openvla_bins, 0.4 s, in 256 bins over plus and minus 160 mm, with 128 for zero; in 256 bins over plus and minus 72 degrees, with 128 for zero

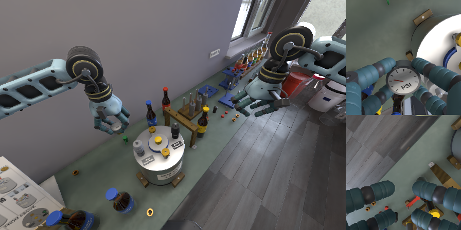R 259 -4 424, 0 71 71, -100 -2 1, 16, tips 18 -16 109, 19 17 109, -19 16 109, -19 -16 109. L -199 41 435, 0 70 71, 98 -13 13, 18, tips 19 17 129, 19 -17 130, -19 -18 130, -19 18 130. Base. Head 0 45. Camera 1369, 0 -70 -71

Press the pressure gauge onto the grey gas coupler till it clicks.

128 128 128 128 128 128 39 128 128 128 128 128 128 128 128 128 128 128 128 170 139 104 128 135 136 7 128 128 128 128 128 128 128 128 128 128 128 128 128 128 128 128 128
